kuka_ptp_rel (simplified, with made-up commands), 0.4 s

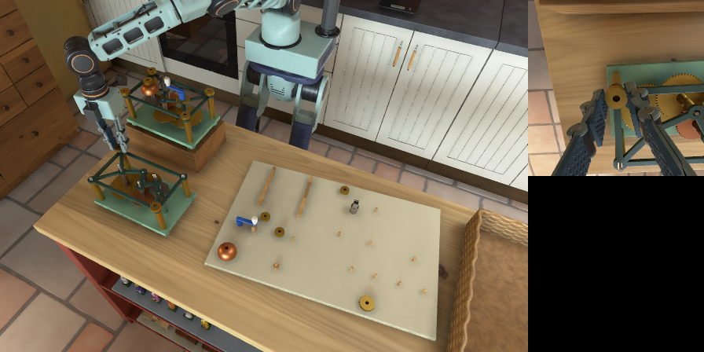R joints 1 64 -46 57 43 74 129, 641 -230 960, 0 0 -100, -20 98 0, 25. Torso joints 402. Base. Camera 1120 446 1703, -58 -26 -77, -43 90 1

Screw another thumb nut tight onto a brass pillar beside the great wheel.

PTP_REL {A1 0.20, A2 -0.18, A3 0.41, A4 0.13, A5 -0.15, A6 -0.30, A7 -1.48}
GRIP(38.1)
